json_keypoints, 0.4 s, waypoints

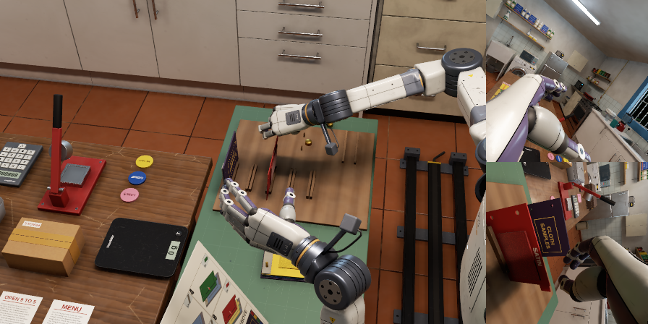R 581 -487 152, 30 -52 -80, 92 39 8, 22, tips 16 46 122, 21 84 126, 4 81 126, -10 40 66, -21 39 60. L 532 29 487, 38 -92 -11, -88 -33 -34, 96, tips 15 12 123, 21 -106 124, 4 -106 125, -13 -107 122, -28 -104 102. Base. Camera 378 761 1304, 17 -69 -71, -98 -20 -4
{"right": {"points": [545.7, -424.3, 248.2, 562.0, -495.5, 150.6, 600.5, -479.2, 154.2], "thumb": [16.3, 45.8, 121.7], "index": [20.8, 84.3, 126.2], "middle": [4.3, 81.3, 125.5], "ring": [-9.8, 40.4, 65.9], "little": [-20.7, 39.1, 59.5]}, "left": {"points": [485.8, 139.1, 499.8, 480.9, 10.0, 467.2, 582.9, 48.1, 507.1], "thumb": [15.0, 12.0, 123.1], "index": [21.1, -105.6, 124.2], "middle": [4.0, -106.2, 125.3], "ring": [-12.6, -106.9, 121.5], "little": [-28.1, -104.4, 102.2]}, "base": [0.0, 0.0, 0.000]}

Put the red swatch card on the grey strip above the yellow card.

{"right": {"points": [545.7, -424.3, 243.2, 561.2, -495.8, 145.6, 601.2, -478.8, 149.2], "thumb": [16.3, 46.6, 121.5], "index": [20.8, 87.6, 125.1], "middle": [4.3, 83.9, 125.4], "ring": [-10.0, 40.5, 65.4], "little": [-21.1, 39.1, 60.0]}, "base": [0.0, -0.1, 0.000]}
